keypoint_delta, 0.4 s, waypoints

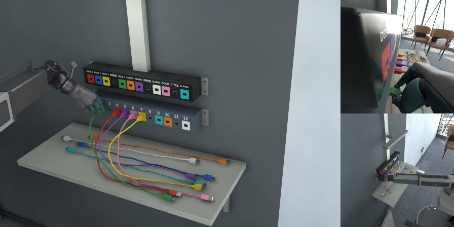R -309 668 1374, 32 85 42, 77 3 -64, 0, tips 12 40 120, 16 63 122, 7 33 70, -8 28 63, -17 31 56. Base. Camera 820, -2 46 89, 100 5 0

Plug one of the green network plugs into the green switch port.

R502502506500500501500500501t507529483i507464484m500500500r500500499l501500500 B500500500
